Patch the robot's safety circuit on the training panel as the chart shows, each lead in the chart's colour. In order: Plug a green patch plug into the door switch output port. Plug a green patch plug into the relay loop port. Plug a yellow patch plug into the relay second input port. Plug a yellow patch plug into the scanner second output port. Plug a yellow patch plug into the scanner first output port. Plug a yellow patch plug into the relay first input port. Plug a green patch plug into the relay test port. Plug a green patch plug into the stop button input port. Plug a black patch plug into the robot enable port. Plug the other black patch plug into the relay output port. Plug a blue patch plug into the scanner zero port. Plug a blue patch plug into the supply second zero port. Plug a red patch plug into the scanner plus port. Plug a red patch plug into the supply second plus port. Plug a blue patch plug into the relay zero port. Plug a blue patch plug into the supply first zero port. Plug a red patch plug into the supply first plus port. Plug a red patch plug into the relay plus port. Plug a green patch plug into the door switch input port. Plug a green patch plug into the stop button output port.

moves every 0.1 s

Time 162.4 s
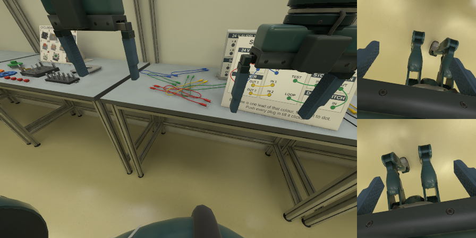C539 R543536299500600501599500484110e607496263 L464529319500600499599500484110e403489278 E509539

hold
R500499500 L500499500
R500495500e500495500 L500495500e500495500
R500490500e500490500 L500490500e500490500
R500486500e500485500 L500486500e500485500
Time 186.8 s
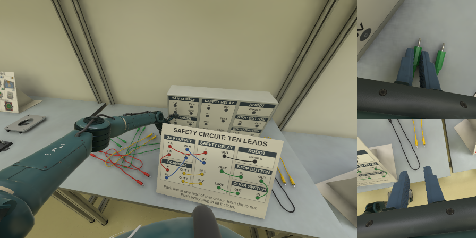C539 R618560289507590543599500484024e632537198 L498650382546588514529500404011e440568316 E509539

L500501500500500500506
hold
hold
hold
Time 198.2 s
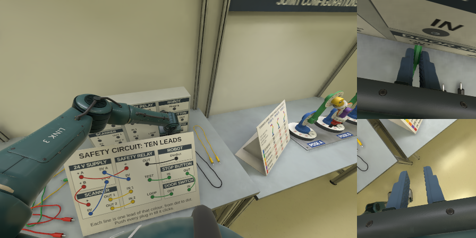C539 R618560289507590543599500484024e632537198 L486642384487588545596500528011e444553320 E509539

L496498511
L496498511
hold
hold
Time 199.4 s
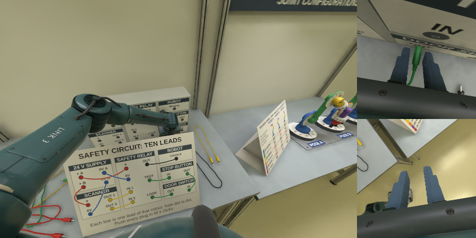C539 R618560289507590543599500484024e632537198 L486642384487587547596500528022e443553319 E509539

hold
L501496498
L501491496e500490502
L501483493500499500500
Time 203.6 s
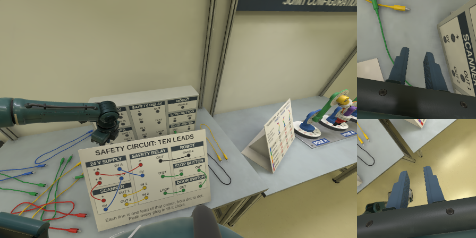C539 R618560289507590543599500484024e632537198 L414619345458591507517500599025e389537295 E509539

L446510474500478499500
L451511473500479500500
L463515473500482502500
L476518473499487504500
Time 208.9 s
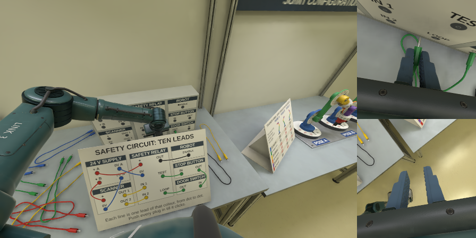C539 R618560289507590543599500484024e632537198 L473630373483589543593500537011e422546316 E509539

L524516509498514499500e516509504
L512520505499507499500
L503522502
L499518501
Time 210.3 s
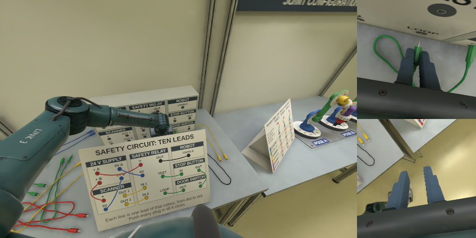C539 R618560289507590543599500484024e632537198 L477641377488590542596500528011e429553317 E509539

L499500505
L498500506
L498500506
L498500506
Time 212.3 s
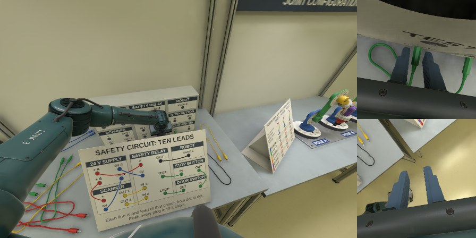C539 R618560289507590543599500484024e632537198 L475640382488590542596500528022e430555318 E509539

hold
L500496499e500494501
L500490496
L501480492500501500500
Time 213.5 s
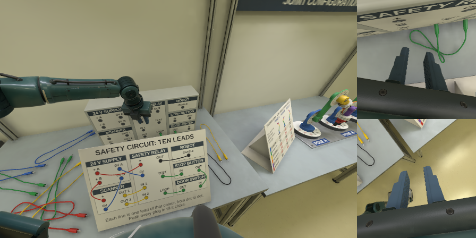C539 R618560289507590543599500484024e632537198 L458601367504596529599500488025e399532303 E509539

L459461471495514501500
L456468466499508501500
L454473462501503500500
L453476459502500499500
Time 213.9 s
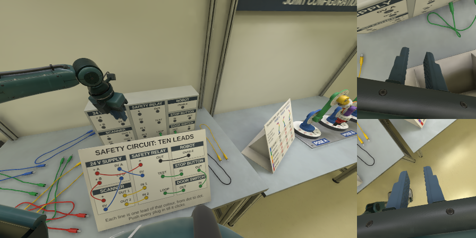C539 R618560289507590543599500484024e632537198 L440586353507596527597500474025e382532285 E509539

L453478458503499499500
L452479458504499500500
L453479459503499500500
L457477460503498499500
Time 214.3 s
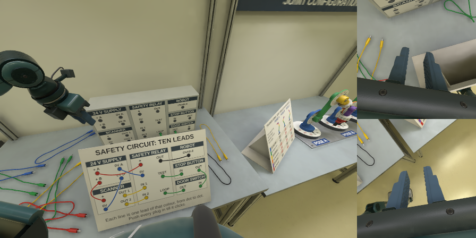C539 R618560289507590543599500484024e632537198 L420576335508594533597500476025e370542260 E509539

L463475464504497499500
L476472472505496499500e498522471
L489472481505495499500
L500477491504495499500
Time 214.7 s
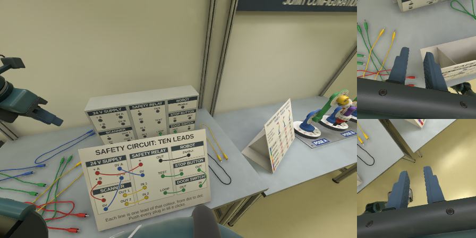C539 R618560289507590543599500484024e632537198 L409564323508591540598500481025e369550246 E509539

L506483498502496500500
L505490501501498500500
hold
hold
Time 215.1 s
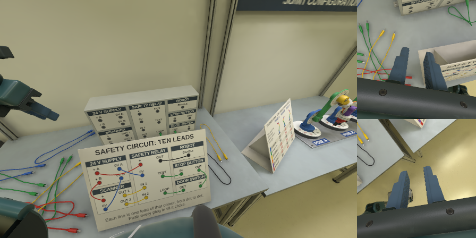C539 R618560289507590543599500484024e632537198 L411559322506590543599500485025e369549248 E509539

hold
B500500501
B500499511
B501497528
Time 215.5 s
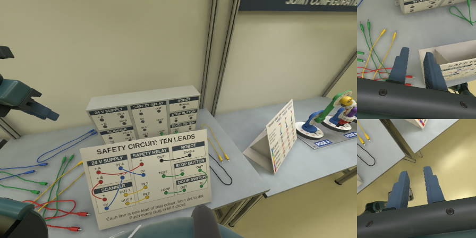C539 R618560289507590543599500484024e631537196 L411559322506590542599500485025e369549249 E509539

B502496545
B502495556
B502495557
B502495549
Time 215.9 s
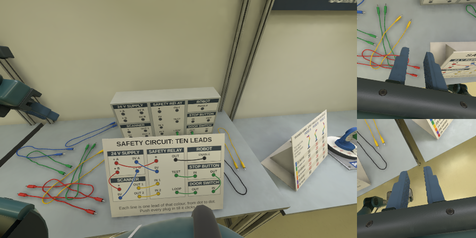C539 R618560289507590543599500484024e631537195 L411559322507590542599500485025e369549250 E509539

B501497534
B500498517
B500499513
L500500499 B501497526
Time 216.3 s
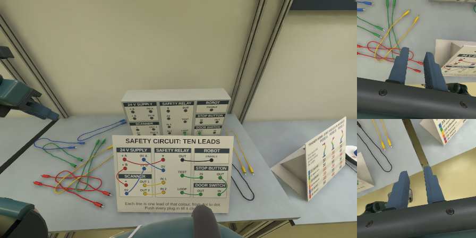C539 R618560289507590543599500484024e632537197 L411559322507590543599500485025e369549249 E509539

B501496544
B501495555
B500495556
B500495549
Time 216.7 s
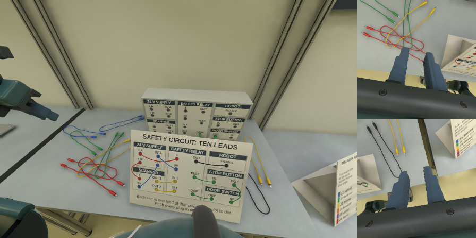C539 R618560289507590543599500484024e631537195 L411559322507590542599500485025e369549250 E509539

B500496534
B501498516
B500499513
B500498526
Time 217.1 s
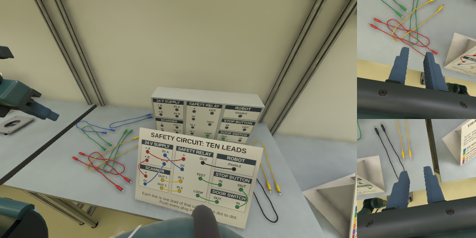C539 R618560289507590543599500484024e631537196 L411559322506590542599500485025e369549249 E509539

B500496544
B500495555
B499494558
B499495551
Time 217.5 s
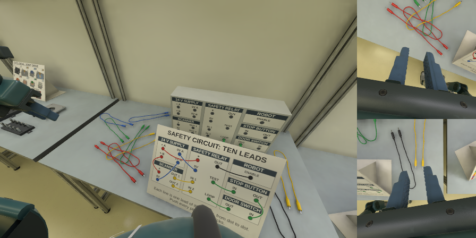C539 R618560289507590543599500484024e631537195 L411559322507590542599500485025e369549250 E509539

B499497536
B500499517
B500499512
B499497524
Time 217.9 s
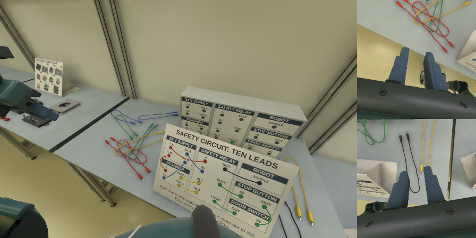C539 R618560289507590543599500484024e632537197 L411559322507590543599500485025e369549249 E509539

B499496543
B499495556
B498495558
B498495551
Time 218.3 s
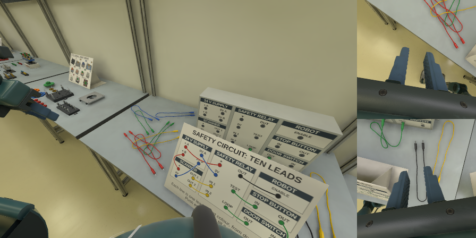C539 R618560289507590543599500484024e631537195 L411559322507590542599500485025e369549250 E509539

B499496536
B500498517
hold
hold
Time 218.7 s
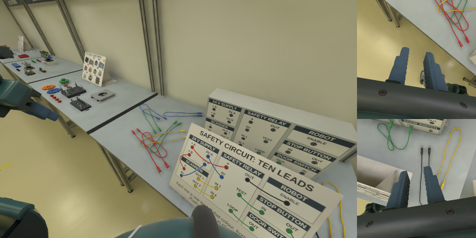C539 R618560289507590543599500484024e632537198 L411559322507590543599500485025e369549247 E509539

hold
hold
hold
E499500
E485500
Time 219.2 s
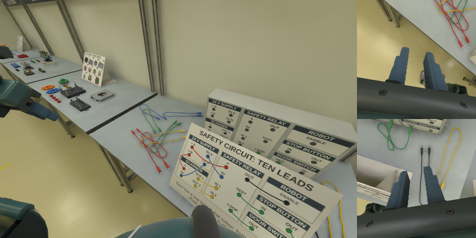C539 R618560290507590543599500485024e632537198 L411559322506590542599500485025e369549247 E509539

E457501
E423503
E393504
E377504
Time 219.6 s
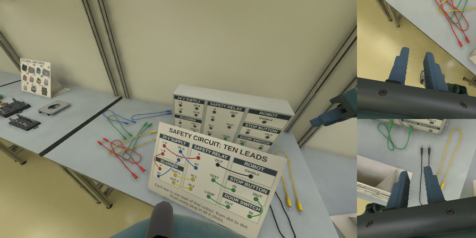C539 R592560324492590543599500517024e635537242 L385559288492590542598500518025e370549203 E490539

E376504
E393503
E425502
hold
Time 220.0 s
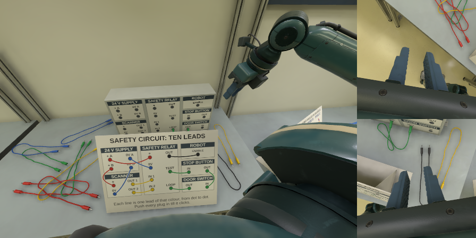C540 R543559353475590536582500557024e617536297 L371559233475590535582500557025e392548150 E465540

hold
hold
hold
hold
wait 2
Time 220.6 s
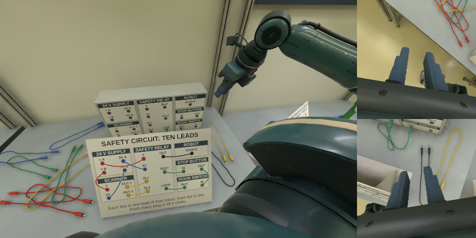C540 R539559354474590535580500560024e614536301 L371559228474590534580500560025e395548146 E463540

R501503498500497500500
R503507496501492501500
R506513492501485502500
R508519487501478502500
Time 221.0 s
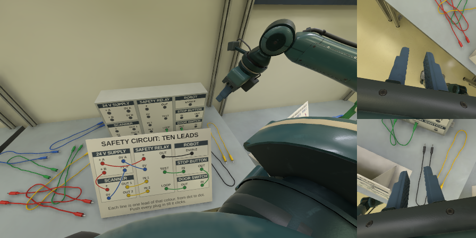C540 R541564352467589531569500572024e617536295 L371559228474590534580500560025e395548146 E463540

R510524484502472503500
R511527482502468503500
R512528481501467504500e507508474
R513528481501466504500e505511481
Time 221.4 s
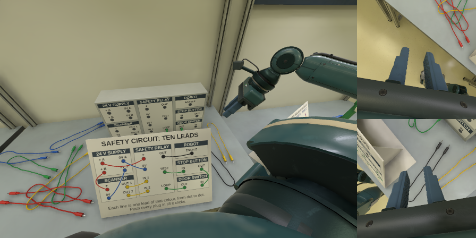C540 R546575344452586514530501595024e621537282 L371559229474590534580500560025e395548147 E463540

R514528481501466504500e502509489
R514529483500466503500e501507498
R515532490500466502500e499507510
R515535498500466501500
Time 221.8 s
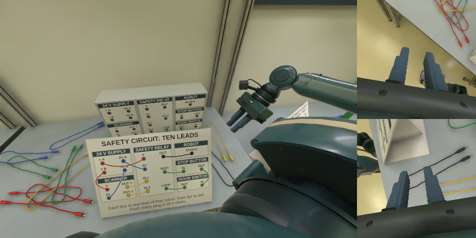C540 R552589339447584489480500598024e621541281 L371559229474590534580500560025e395549147 E463540

R515537506500466500500
R513536511501467499500
R510533511501467499500
R507530509501466499500
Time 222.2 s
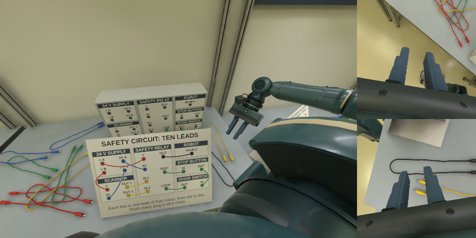C540 R557604343460585466436500576024e617541296 L371559228474590534580500560025e395548146 E463540

R505526507502466499500
R505524506502467499500
R505524506502467499500
R504525507502467499500
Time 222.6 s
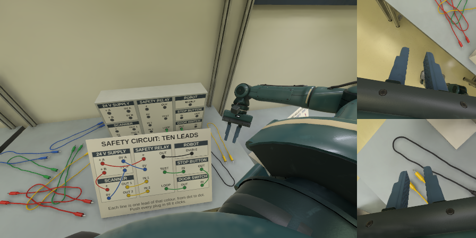C540 R559615345482586453407500536024e609543311 L371559228474590534580500560025e395548146 E463540

R504524508502467500500
R504525507502469500500
R504527506502474500500
R503528505501480500500
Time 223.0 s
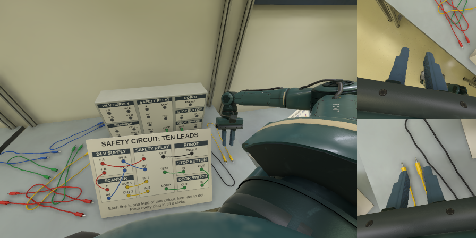C540 R560626348503587451400500494024e601546320 L371559228474590534580500560025e395548146 E463540

R502524503501488500500
R500519501501495500500
R500511500
hold
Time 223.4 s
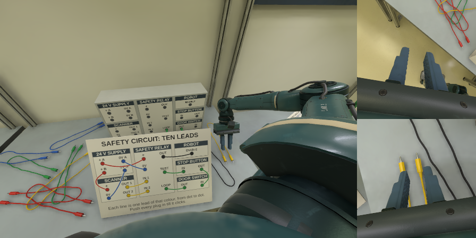C540 R561633349507588452401500486024e597548324 L371559228474590534580500560025e395548146 E463540

R500500501500500500500
hold
hold
R500506498
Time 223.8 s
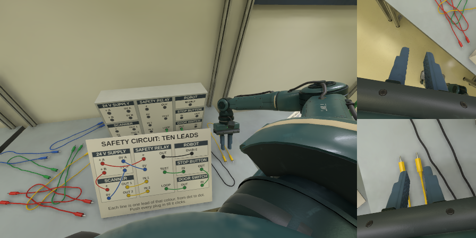C540 R561633349507588452401500486024e597548324 L371559228474590534580500560025e395548146 E463540

R500513495
R500521492
R500526491
R500524492501501501500
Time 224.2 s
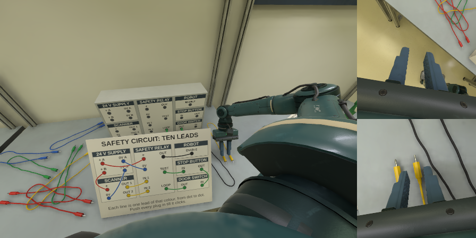C540 R561642346507588452401500486024e595550325 L371559228474590534580500560025e395548146 E463540

R500519494
R500513496
R500508498e495500505
R500504500e497499503
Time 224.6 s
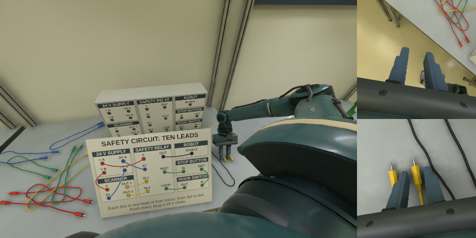C540 R561647344506588453401500487024e594551326 L371559228474590534580500560025e395548146 E463540

hold
hold
R500501500500500500476
hold
hold
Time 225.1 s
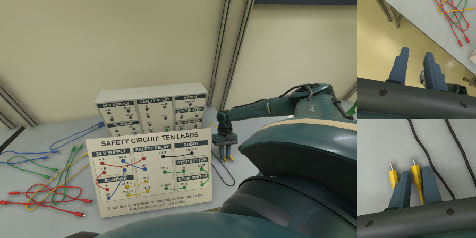C540 R561647345506588453401500487015e594551326 L371558229474590534580500560025e395548147 E463540

R499501500
hold
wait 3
R499497500
R499491500
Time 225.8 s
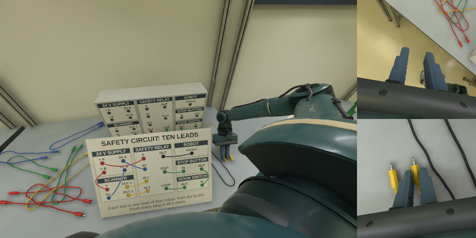C540 R561647345506588453401500487011e594551326 L371558228474590534580500560025e395548147 E463540

R497481501500502500500
R492474502500506500500
R483468503500512500500
R472465505500519500500
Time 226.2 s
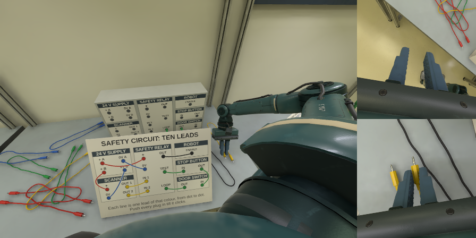C540 R557636345501588453400499496011e597548324 L371558228474590534580500560025e395548147 E463540

R460466507499525499500
R450470508498529500500
R442473509497530501500
R438476508497530501500
